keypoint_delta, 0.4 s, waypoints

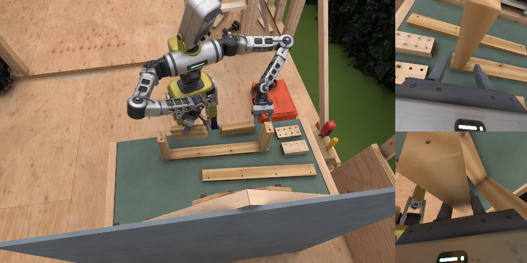R -109 1166 723, -34 93 -15, -30 -26 -92, 38. L 310 1178 740, 5 62 -79, -100 0 -7, 62. Base. Camera 1317, -3 85 52, 100 4 0

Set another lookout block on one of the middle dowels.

R537495519558500436542502482 L500500500 B500500500
